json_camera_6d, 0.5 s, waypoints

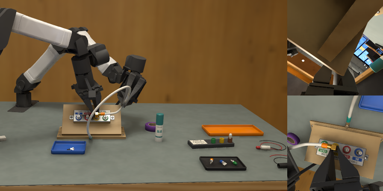R -162 61 1223, 13 87 47, -89 31 -33, 12. L -67 31 1216, -4 29 -96, 88 47 11, 6. Camera 1255, 5 -97 -23
{"right": {"position": [-0.162, 0.061, 1.223], "rotation": [0.437, 0.377, -0.817, -0.891, 0.310, -0.333], "gripper": 0.012}, "left": {"position": [-0.067, 0.031, 1.216], "rotation": [-0.481, 0.832, 0.276, 0.876, 0.471, 0.108], "gripper": 0.006}}

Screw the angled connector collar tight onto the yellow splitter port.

{"right": {"position": [-0.159, 0.060, 1.224], "rotation": [0.144, 0.428, -0.892, -0.988, 0.006, -0.157], "gripper": 0.009}, "left": {"position": [-0.067, 0.031, 1.216], "rotation": [-0.480, 0.832, 0.276, 0.876, 0.470, 0.107], "gripper": 0.005}}
